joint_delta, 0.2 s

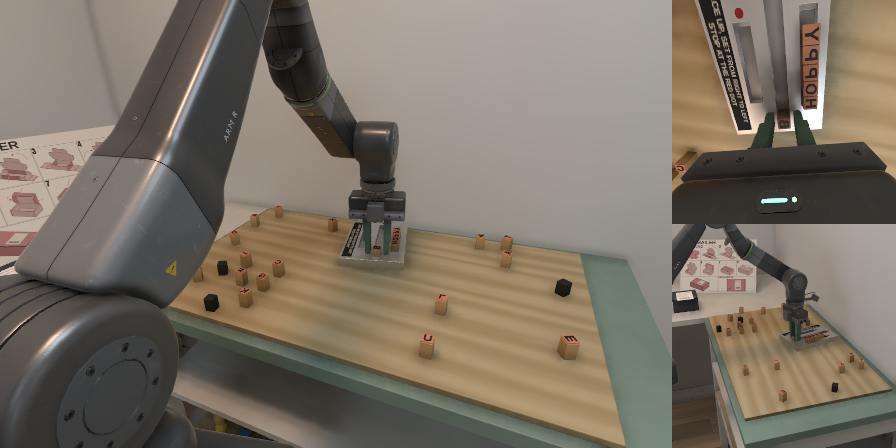R joints 9 55 71 0 54 -9, 629 -160 48, 0 0 -100, 0 -100 0, 27. Torso joints 497. Camera -87 -232 423, 89 20 -41, 20 -98 -4

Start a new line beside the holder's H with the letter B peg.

R499500501499499501505
